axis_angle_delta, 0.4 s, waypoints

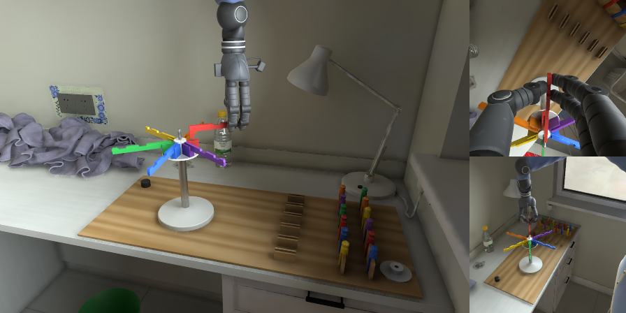R 761 -397 276, -6 -3 -100, -87 -49 7, 0, tips 0 -10 176, 15 12 177, -15 12 178. Base. Camera -56 -615 558, 88 24 -41, 25 -97 -1

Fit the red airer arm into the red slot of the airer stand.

position: -0.1 0.1 -1.3; rotation: 0.96 -0.24 -0.16 0.1; gripper: 0.0; thumb: 0.0 1.8 -0.9; index: 0.0 -1.6 -0.7; middle: 0.0 -1.8 -0.8
base: 0.0 0.0 0.0
